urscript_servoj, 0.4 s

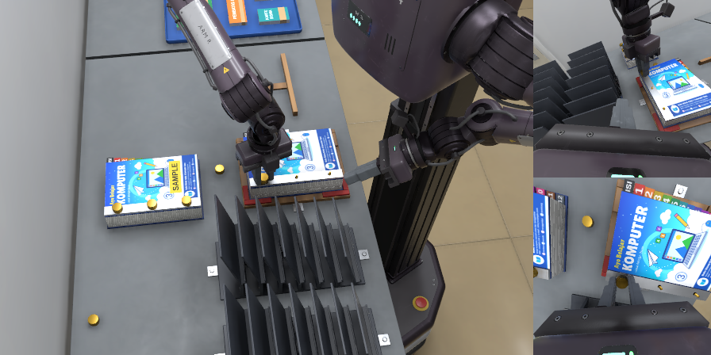R joints 69 32 -114 113 -64 -29 89, 289 -102 83, 0 -1 -100, -98 18 0, 20. L joints -56 44 -51 130 37 1 150, 183 56 172, 75 -43 -51, -63 -69 -36, 0. Torso joints 877. Base. Camera 774 576 1252, -34 -47 -82, -81 58 0
servoj([1.2127, 0.5546, -1.9868, 1.9749, -1.1174, -0.5137, 1.5505]) # right
rq_move(208) # right
servoj([-0.9691, 0.7695, -0.8861, 2.2766, 0.6451, 0.0256, 2.6105]) # left
rq_move(255) # left
set_torso([0.877])
set_base([0.000, 0.000, 0.0000])

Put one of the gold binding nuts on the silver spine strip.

servoj([1.0969, 0.5957, -1.8558, 1.9546, -1.1899, -0.5634, 2.3086]) # right
rq_move(255) # right
servoj([-0.9677, 0.7684, -0.8859, 2.2738, 0.6443, 0.0257, 2.6120]) # left
set_torso([0.878])
set_base([0.000, 0.000, -0.0001])
